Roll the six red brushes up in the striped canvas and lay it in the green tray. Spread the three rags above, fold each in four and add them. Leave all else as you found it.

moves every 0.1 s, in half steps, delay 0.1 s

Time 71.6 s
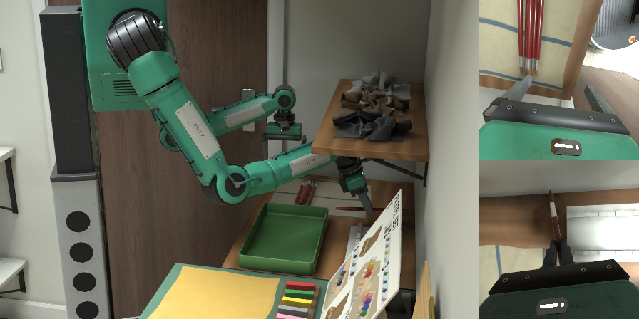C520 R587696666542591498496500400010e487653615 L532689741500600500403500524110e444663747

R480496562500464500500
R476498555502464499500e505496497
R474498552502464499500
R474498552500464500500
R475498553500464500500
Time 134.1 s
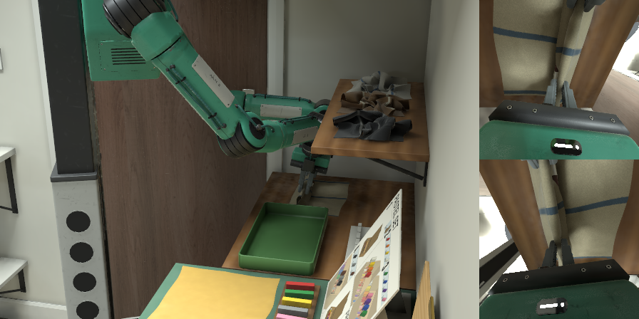C520 R544698701483598504595518476011e497625627 L553698734483598504405482524012e471632745

R506502499501500502500 L505504497501500502500
R508502498502500503500 L509504495502500503500
R510504497500500504500 L510504494500498504500
R510504497500498504500 L510504494500498504500
R511504499502498503500 L510506497
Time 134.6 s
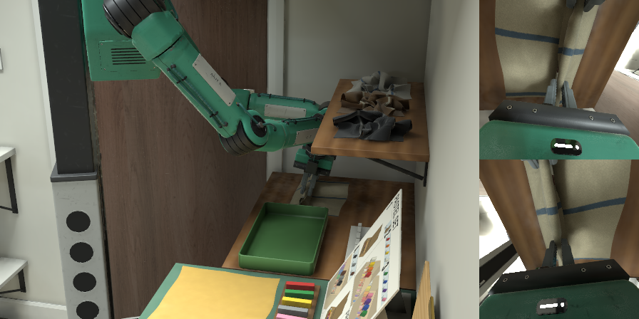C520 R547699700480598504595521476011e499624630 L555700733479598505405479524012e477629743

R509506500502500503500 L510506497501500502500
R508506498 L507508496502500503500
R508506498501500502500 L507508496502500503500
R505508497502500503500 L507510496
R505510497502500503500 L507510496501500502500
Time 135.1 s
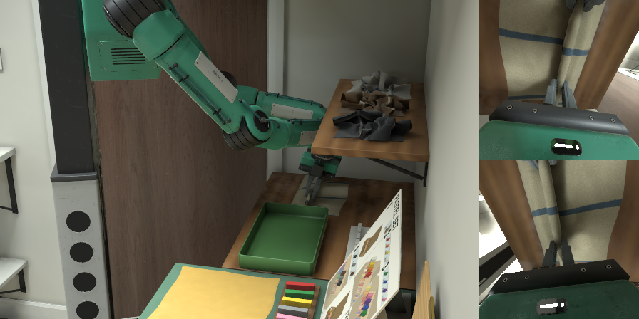C520 R550701700477597505594524476011e500622633 L558702732476597506406476524012e482625741

R503512498 L502510496
R502510499 L502510499501498502500
R500508500 L499510498
R498506501 L497508499
hold
